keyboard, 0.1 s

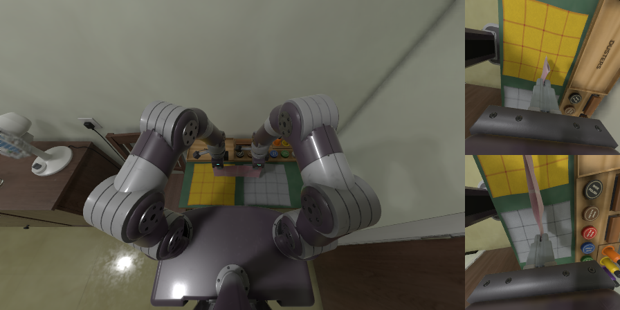R 112 685 363, 1 100 0, 0 0 100, 2. L -63 684 363, 1 100 0, -1 0 100, 2. Base. Head 0 58. Camera 851, 0 85 53, 100 0 0

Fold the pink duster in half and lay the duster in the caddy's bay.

R> a15 w5 i1 L> a15 w6 i1 l1
